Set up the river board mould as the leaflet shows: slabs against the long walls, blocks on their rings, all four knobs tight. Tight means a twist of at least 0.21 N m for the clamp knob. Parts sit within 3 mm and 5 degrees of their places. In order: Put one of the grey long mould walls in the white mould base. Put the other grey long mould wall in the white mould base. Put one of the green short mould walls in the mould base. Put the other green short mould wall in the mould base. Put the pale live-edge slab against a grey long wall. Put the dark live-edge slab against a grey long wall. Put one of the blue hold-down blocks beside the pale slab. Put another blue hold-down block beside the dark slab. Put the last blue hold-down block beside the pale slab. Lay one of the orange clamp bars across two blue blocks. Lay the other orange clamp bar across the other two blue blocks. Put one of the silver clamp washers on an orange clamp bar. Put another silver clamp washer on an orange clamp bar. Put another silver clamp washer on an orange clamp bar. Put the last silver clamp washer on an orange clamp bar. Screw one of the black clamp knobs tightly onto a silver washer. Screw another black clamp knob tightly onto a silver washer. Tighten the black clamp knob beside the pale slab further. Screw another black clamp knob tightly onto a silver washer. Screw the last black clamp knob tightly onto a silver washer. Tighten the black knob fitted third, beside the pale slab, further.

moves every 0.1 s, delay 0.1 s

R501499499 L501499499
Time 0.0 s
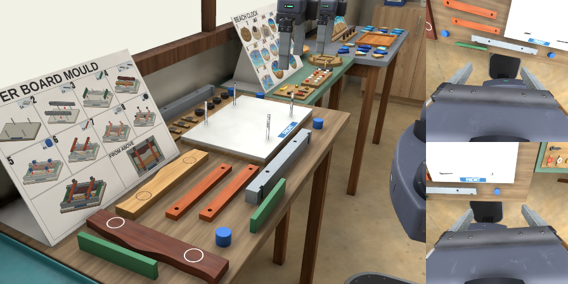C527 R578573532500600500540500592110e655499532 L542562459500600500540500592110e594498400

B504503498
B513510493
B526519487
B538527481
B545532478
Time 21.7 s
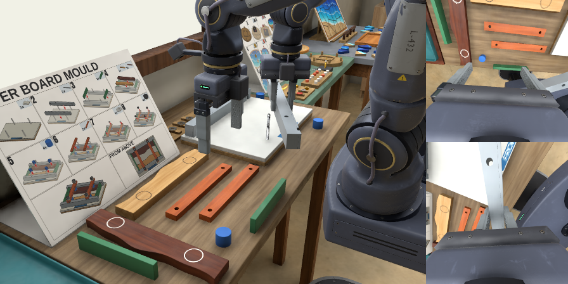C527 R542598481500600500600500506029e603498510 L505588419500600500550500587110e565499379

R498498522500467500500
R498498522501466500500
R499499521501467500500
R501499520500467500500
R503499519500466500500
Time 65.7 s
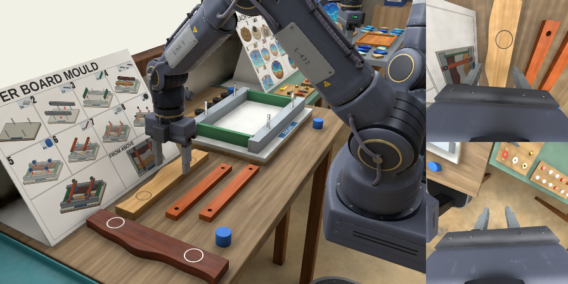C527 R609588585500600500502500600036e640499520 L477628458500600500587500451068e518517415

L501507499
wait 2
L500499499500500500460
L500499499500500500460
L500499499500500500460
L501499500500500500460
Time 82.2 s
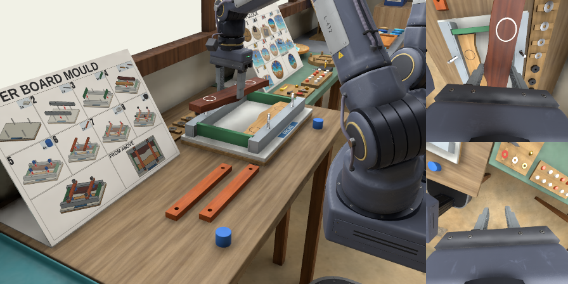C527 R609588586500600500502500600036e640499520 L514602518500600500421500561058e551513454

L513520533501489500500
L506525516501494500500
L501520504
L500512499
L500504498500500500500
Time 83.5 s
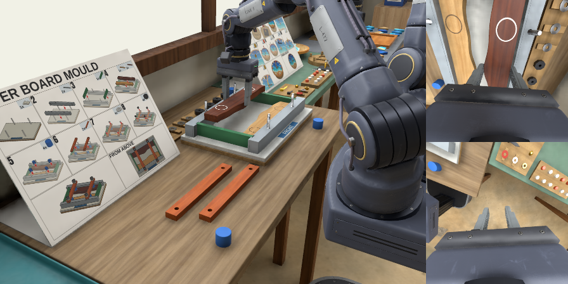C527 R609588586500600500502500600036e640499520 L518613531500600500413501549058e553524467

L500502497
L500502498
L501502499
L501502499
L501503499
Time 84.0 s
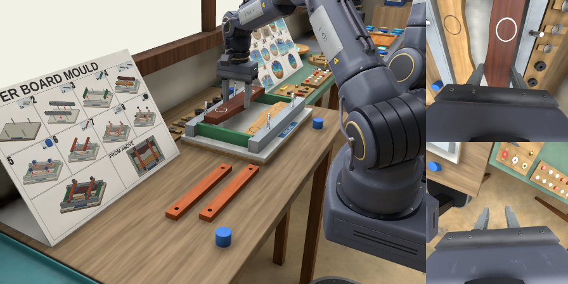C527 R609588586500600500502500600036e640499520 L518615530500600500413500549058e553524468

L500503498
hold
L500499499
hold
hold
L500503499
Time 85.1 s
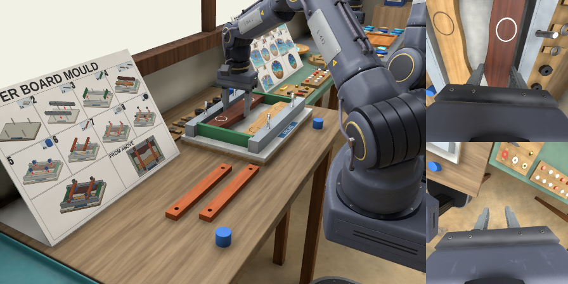C527 R609588586500600500502500600036e640499520 L518622530500600500413501549058e552527470

hold
hold
hold
L500499499500499500514
L500499499500499500504
L501499499501500501500
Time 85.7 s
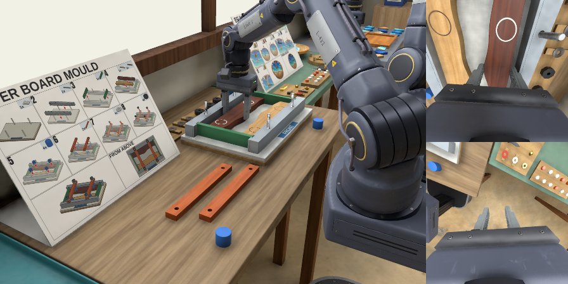C527 R609588586500600500502500600036e640499520 L518624530500600500413501549058e552528470

L501498498502500503500
L498498500503500506500
L498496500506500510500
L501495499508500514500
L502493498510500517500
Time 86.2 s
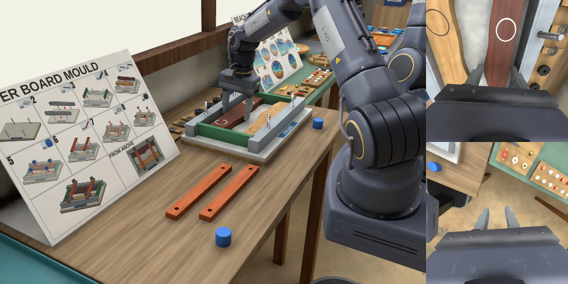C527 R609588586500600500502500600036e640499520 L518623530491599506413489548062e555525469

L502493498510500517500
L501495498509500516500
L500496499508500514500
L497497501505500509500
L493497503503500504500
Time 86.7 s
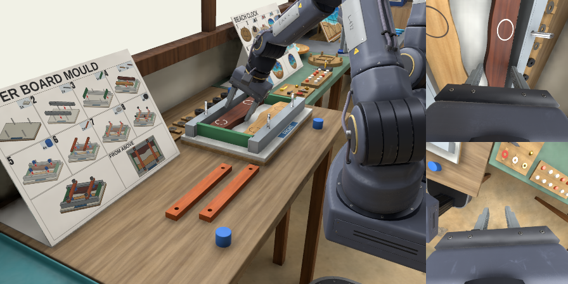C527 R609588586500600500502500600036e640499520 L518621530464591520420459544062e573519467

R500499499 L491498504501500502500
L493499503
L497500501
hold
hold
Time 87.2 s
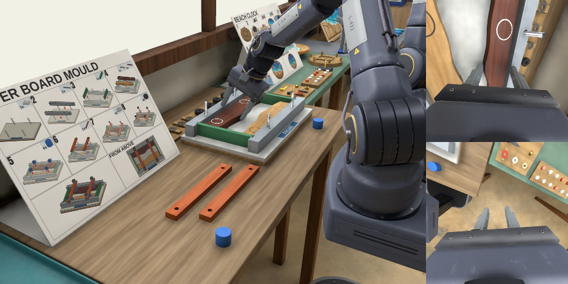C527 R609588586500600500502500600036e640499520 L515621532462590521421456544062e573520468

R497502492500503500507 L503493497
R492506484500506500500 L506484495
R485512471501511500500 L513470492
R479518460501515500500 L517458489
R476521454500518500500 L519453484499501500500
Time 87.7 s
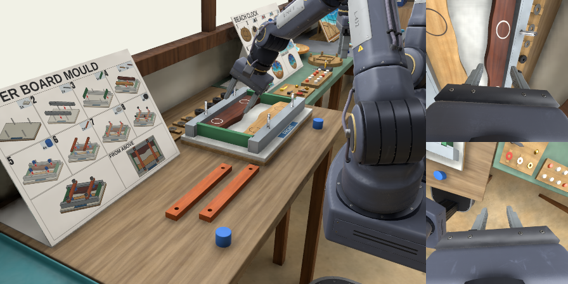C527 R605592578500600500513500599043e641498518 L519613530462590522422456544062e576516465

R475522452500519500500 L518452479498502499500
R475522452500519500500 L513458469497505499500
R475523451500519500500 L507466459495508499500
R475522452499519501500 L499479451493511498500
R474523452499519501500 L493488446491514497500
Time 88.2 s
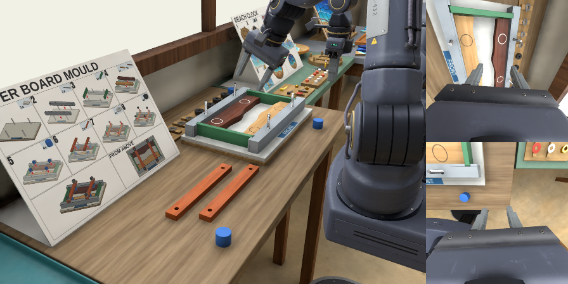C527 R592604554501600501544499590043e643498516 L525592515465591520425460553062e580503445

R474522452500519500500 L489495443491515497500
R476522454500518500500 L488498444491515497500
R481522464500515501500 L488499444492515497500
R488521476500510501500 L488498444492515496500
R495514489 L489498445492515496500
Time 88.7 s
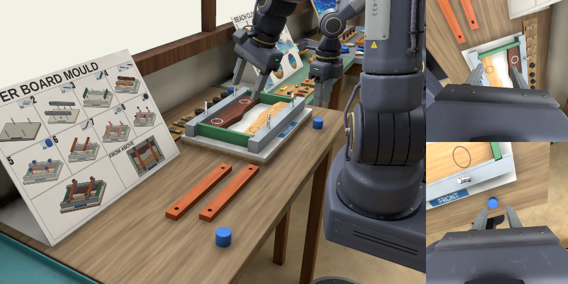C527 R581616533500600501568499573043e635499525 L520590487475596515441473576062e570495422

R499507495499502500500 L488498444492516496500
R500503499 L489498444493516496500
L489498444494515496500
L488498444494516496500
L488498444494516496500
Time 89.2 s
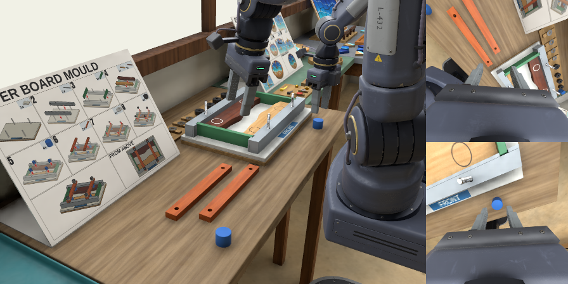C527 R580619531500600500570500571043e630501528 L514589459485599509463486592062e563495399

L488498444494516495500
L488498444494515495500
L488498444495516495500
L489498446495516495500
L491498456496513496500
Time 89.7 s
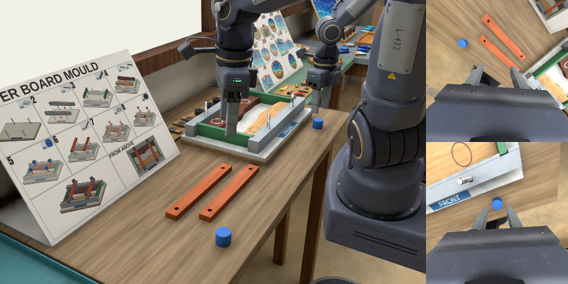C527 R580619531500600500570500571043e630501528 L508588431496600503490496599062e562499380

L493498466497509497500
L496498481498505498500
hold
hold
L501500500
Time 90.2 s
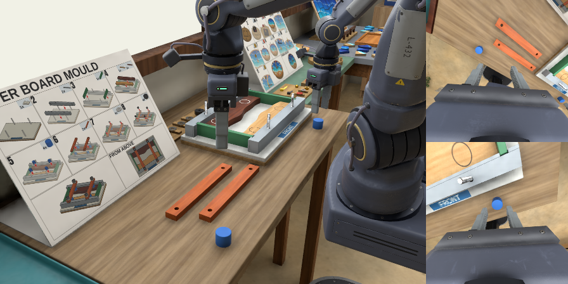C527 R580619531500600500570500571043e630501528 L506588419500600500502500600062e564501375

R501501500
R501506500
R502513500
R502520500
R501523500
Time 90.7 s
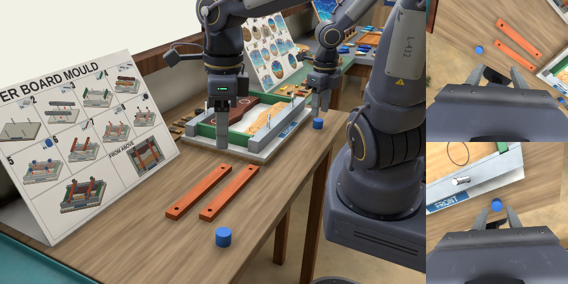C527 R580623531500600500570500571043e628501530 L506588419500600500502500600062e564501375

R500521499e482509516
R500516499e486508513
R501509499
R501503500
hold
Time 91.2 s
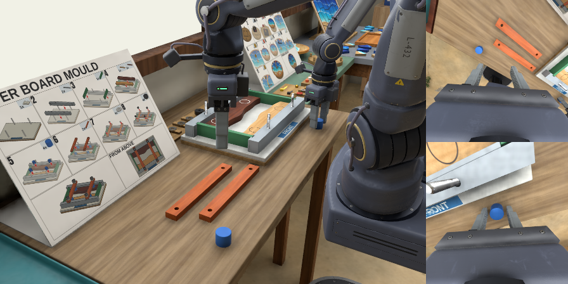C527 R580631531500600499570500571043e620505536 L506588419500600500502500600062e564501375

R501499500501500500460
R501499500501500500460
R501499499500500500460
hold
R501500500500500501463
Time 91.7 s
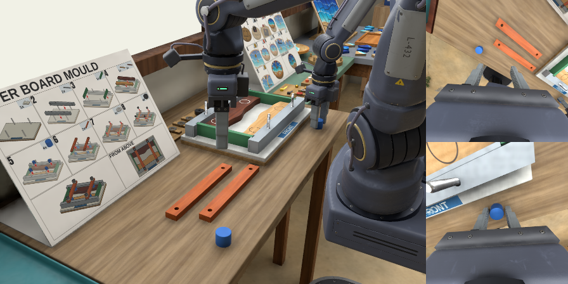C527 R580631531500600500570500571031e619505536 L506588419500600500502500600062e564501375

hold
R501499500500500500500
R501493500
R500484500
R500470499
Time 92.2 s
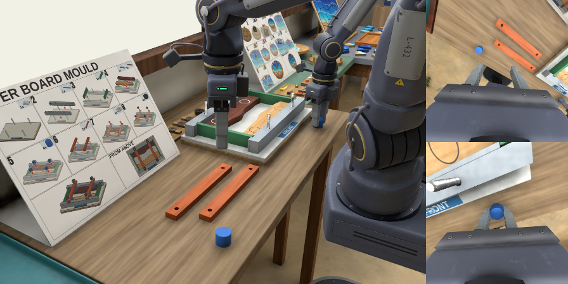C527 R580629531500600500570500571029e621505536 L506588419500600500502500600062e564501375

R501458499
R501450499
R498447501
R491449503
R482455506
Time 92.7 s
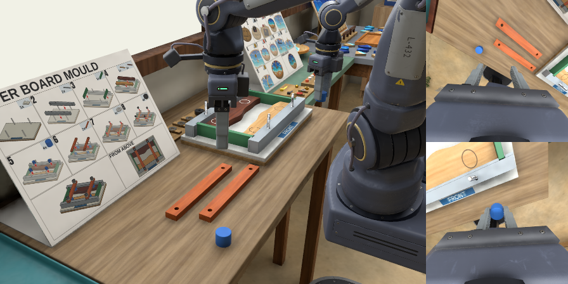C527 R580607531500600500570500571029e638499522 L506588419500600500502500600062e564501375

R469466510
R459478514
R452494516
R453509516
R464527513
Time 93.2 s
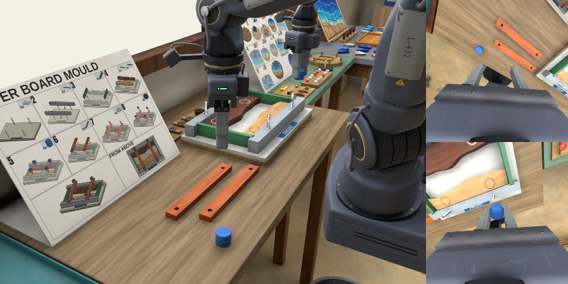C527 R561595537501600500570500571029e632500526 L506588419500600500502500600062e564501375

R476538509
R488539505
R496531501
R501520500
R501511500
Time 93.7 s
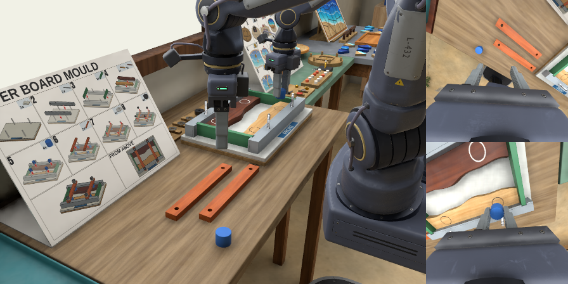C527 R552612540500600500570500571029e615506537 L506588419500600500502500600062e564501375

R501506500
R501503500
hold
hold
hold
R501506500
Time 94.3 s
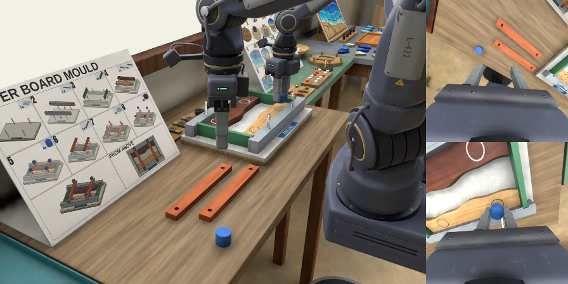C527 R552614540500600500570500571029e613507538 L506588419500600500502500600062e564501375

R501513501
R501515501
R501511500
R501506499
hold
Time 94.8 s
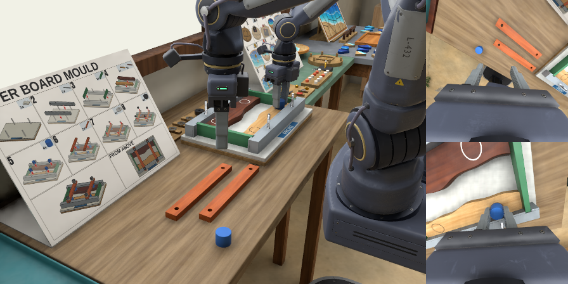C527 R552619541500600500570500571029e610508539 L506588419500600500502500600062e564501375

hold
R501500499500500500515
R501500499500500500508
hold
hold
R501496500
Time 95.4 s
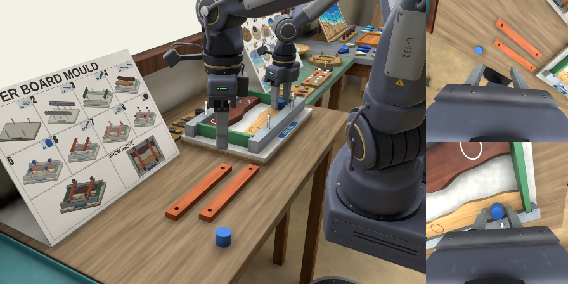C527 R552620540500600500570500571044e610508539 L506588419500600500502500600062e564501375

R501489500
R501477501500500500506
R501464503
R502462512
R503471527
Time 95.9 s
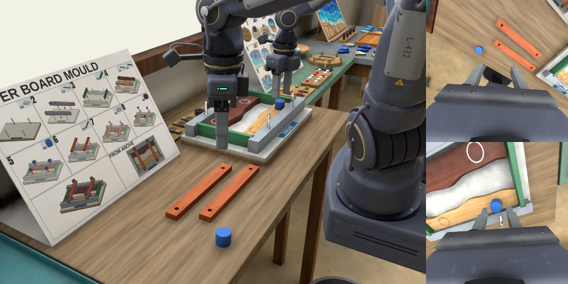C527 R552609542500600500570500571043e615506537 L506588419500600500502500600062e564501375

R500486541e505505509
R495494549
R491499551
R489500551
R487500551
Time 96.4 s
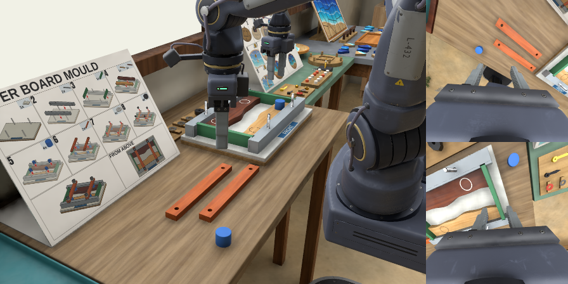C527 R549604564500600500570500571043e616508541 L506588419500600500502500600062e564501375

R486501549
R487510544
R489525537
R492533525
R496532512
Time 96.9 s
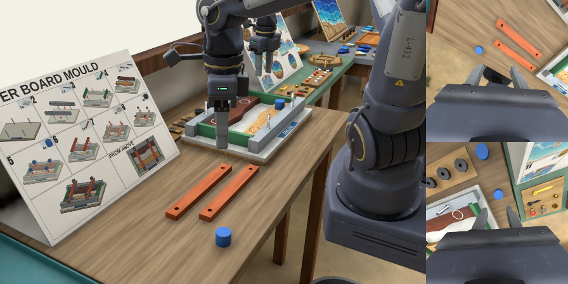C527 R543610586501600499570500571043e606519551 L506588419500600500502500600062e564501375

R499523504
R501513500
R501505499
R500501499
hold
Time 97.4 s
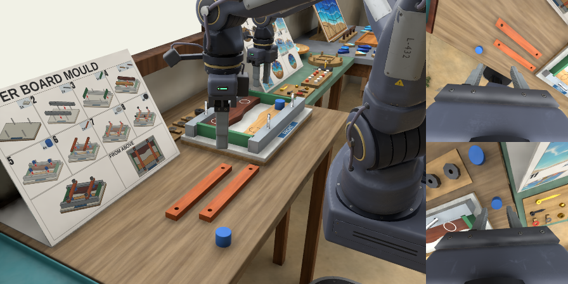C527 R542619588500600500570500571043e603524555 L506588419500600500502500600062e564501375

hold
hold
R501506499
R501513499
R501520500
R500523500
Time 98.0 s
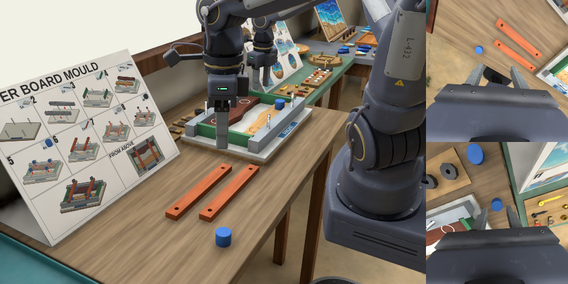C527 R542622588500600500570500571043e602525555 L506588419500600500502500600062e564501375

R501522499
R501517499
R501508500
hold
hold
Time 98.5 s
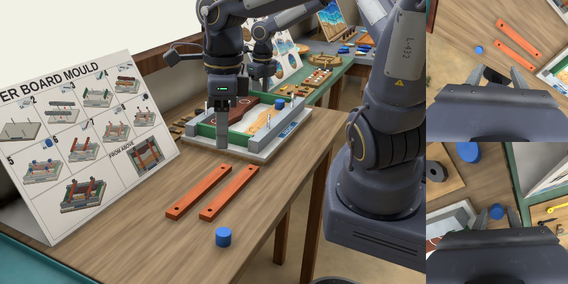C527 R542631588500600500570500571043e600529558 L506588419500600500502500600062e564501375

R500499499500500501460
R500500499500500501460
R500500499500500500460
R501499500
R501499500500500500471
hold
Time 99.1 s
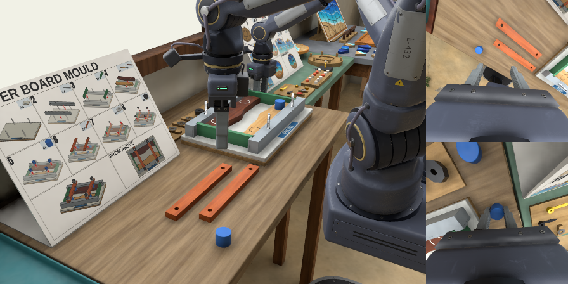C527 R542631588500600500570500571029e600529558 L506588419500600500502500600062e564501375

R500498499
R500492499e504499501
R500483499
R500470497
R497460491
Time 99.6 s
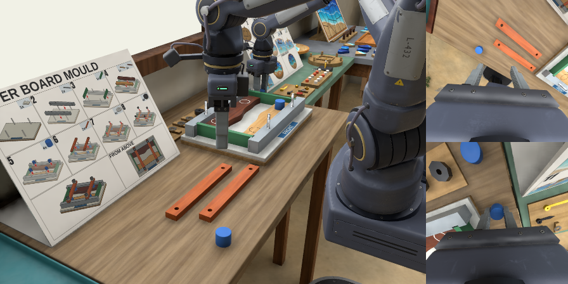C527 R542627588500600500570500571028e601528558 L506588419500600500502500600062e564501375

R491458480
R486465469
R481477459
R479489454
R479496452
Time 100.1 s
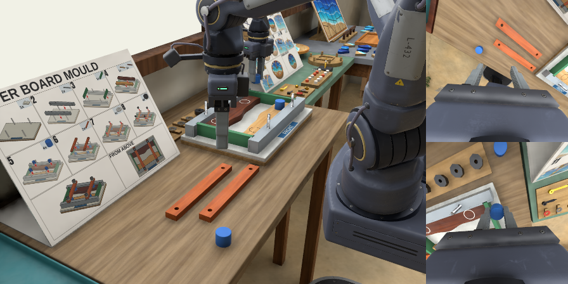C527 R535610574500600500570500571028e602519550 L506588419500600500502500600062e564501375

R479499453
R483503463
R488507474
R495508487
R499507495
